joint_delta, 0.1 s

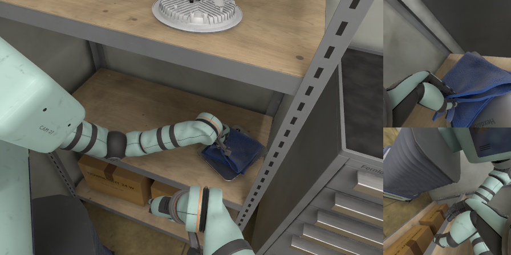R joints 102 60 -79 126 -90 57 101, 418 -21 154, 29 19 -94, -74 67 -9, 41, tips 12 13 104, 18 66 105, 3 66 106. L joints 59 13 -11 87 23 -114 89, 684 177 65, 7 4 -100, -84 -53 -8, 0, tips 14 -27 105, 22 -39 105, 4 -41 106. Torso joints 71. Camera 325 -264 752, 32 59 -74, 91 -42 6

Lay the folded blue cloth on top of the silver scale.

R500500500500500500500499t500500500i500500500m501500500 L501498505492507501497499t501482494i494509496m500506497
